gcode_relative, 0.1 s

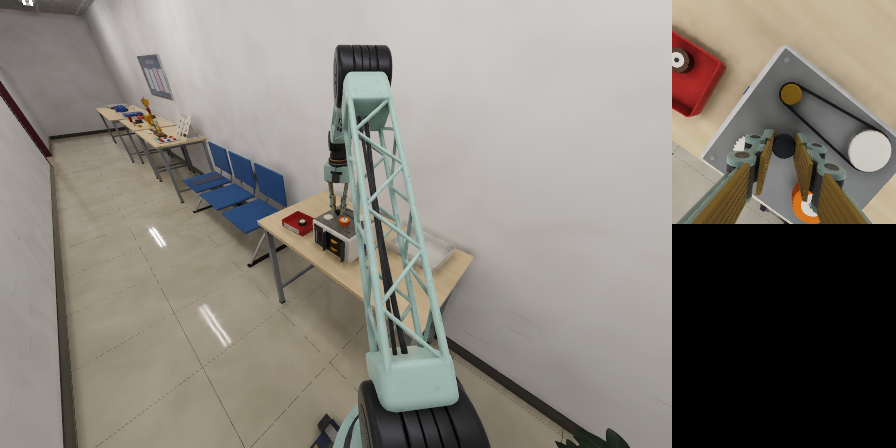R 736 -595 205, 0 0 -100, -87 -50 0, 28. Camera 42 146 806, 57 -60 -56, -72 -69 0

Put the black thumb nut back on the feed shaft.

G91 G1 X-9.4 Y4.9 Z8.7 A-0.1 B0.0 C0.9 S18.1
